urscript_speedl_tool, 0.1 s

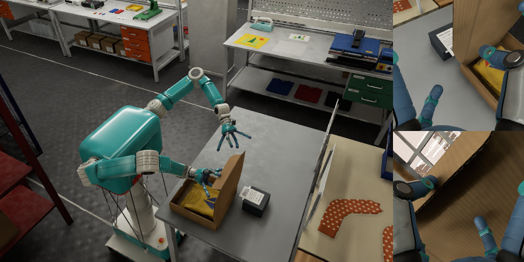R 82 1056 839, 86 -18 -47, 15 98 -8, 71, tips 0 -42 124, 96 0 108, 0 42 123, -92 0 112. L 175 1068 1086, 28 54 -79, -46 -65 -61, 69, tips 0 42 123, 96 0 109, 0 -41 123, -96 0 108. Base. Camera 2131, -2 66 75, 100 3 0

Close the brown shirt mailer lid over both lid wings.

speedl(in_tool([0.001, 0.012, -0.008, -0.04, 0.05, 0.03]), a=5) # right
rq_move(142) # right
set_thumb([0.000, 0.000, 0.000]) # right
set_index([0.000, 0.000, 0.000]) # right
set_middle([0.000, 0.000, 0.000]) # right
set_ring([0.000, 0.000, 0.000]) # right
speedl(in_tool([0.000, 0.000, 0.000, 0.00, 0.00, 0.00]), a=5) # left
rq_move(114) # left
set_thumb([0.000, 0.000, 0.000]) # left
set_index([0.000, 0.000, 0.000]) # left
set_middle([0.000, 0.000, 0.000]) # left
set_ring([0.000, 0.000, 0.000]) # left
set_base([0.000, 0.000, 0.00])
